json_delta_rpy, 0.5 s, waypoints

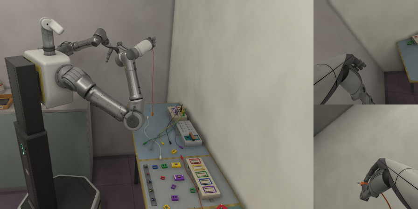R 528 -333 591, 89 46 -7, 40 -69 60, 0, tips 18 39 122, 19 60 123, 7 49 68, -11 47 60. L 637 225 334, 0 0 -100, -100 0 0, 104, tips 9 10 133, 25 -112 135, 7 -113 135, -11 -113 131. Base. Camera -485 -1467 901, 63 65 -42, 74 -67 5

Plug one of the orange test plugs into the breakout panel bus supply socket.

{"right": {"position": {"x": -0.7, "y": -0.4, "z": 0.2}, "rotation": {"roll": 0.1, "pitch": 0.0, "yaw": 0.0}, "thumb": {"thumb_x": 1.0, "thumb_y": 10.1, "thumb_z": -3.1}, "index": {"index_x": 1.4, "index_y": -8.6, "index_z": -4.3}, "middle": {"middle_x": 0.0, "middle_y": 0.0, "middle_z": 0.1}, "ring": {"ring_x": 0.0, "ring_y": 0.0, "ring_z": 0.1}}, "left": {"position": {"x": -0.5, "y": -0.3, "z": 0.4}, "rotation": {"roll": 0.1, "pitch": 0.0, "yaw": 0.0}}, "base": {"forward": 9.7, "left": 26.6, "turn_left": 1.3}}
